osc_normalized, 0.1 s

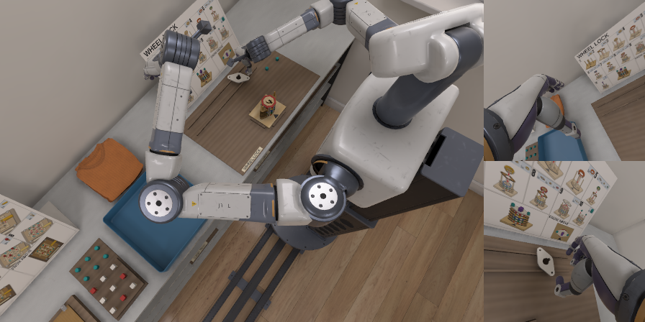R 589 -196 956, -1 -2 -100, 89 -46 0, 33, tips 15 14 112, 15 81 113, 7 44 74, -10 40 66, -21 39 59. L 586 145 1243, 0 0 -100, -100 0 0, 96, tips 15 12 123, 21 -106 124, 4 -106 125, -13 -107 122, -28 -104 102. Base. Camera 126 401 1880, 22 -25 -94, -81 -59 -3

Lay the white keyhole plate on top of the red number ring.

[0.041, -0.004, -0.120, 0.003, -0.008, -0.193, 0.39, 0.000, -0.005, -0.009, 0.000, 0.011, 0.002, 0.000, 0.000, 0.000, 0.000, 0.000, 0.000, 0.000, 0.000, 0.000, 0.000, 0.000, 0.000, 0.000, 0.000, 0.000, -1.00, 0.000, 0.000, 0.000, 0.000, 0.000, 0.000, 0.000, 0.000, 0.000, 0.000, 0.000, 0.000, 0.000, 0.000, 0.000, 0.000, 0.000, 0.000]
